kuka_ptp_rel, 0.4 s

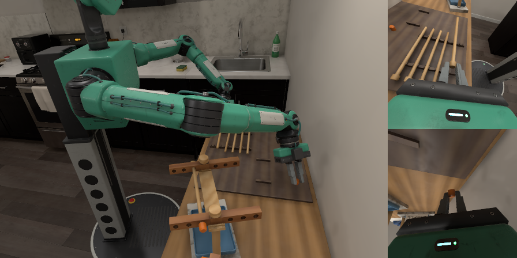R joints 90 29 -115 66 70 -81 121, 753 -349 911, 14 -51 -85, 97 24 1, 17. L joints 90 45 -126 92 -13 45 -110, 551 140 900, -18 -83 -53, -98 21 1, 17. Torso joints 680. Base. Camera 427 -956 1504, -3 86 -51, 100 -2 -8

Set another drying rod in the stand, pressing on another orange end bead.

R: PTP_REL {A1 5.39, A2 18.41, A3 4.99, A4 12.13, A5 13.38, A6 1.32, A7 -9.34}
R: GRIP(0.0)
L: PTP_REL {A1 4.61, A2 -2.11, A3 -1.06, A4 10.64, A5 0.94, A6 -13.12, A7 6.88}
L: GRIP(0.0)
SET_torso({t1 -2.0})
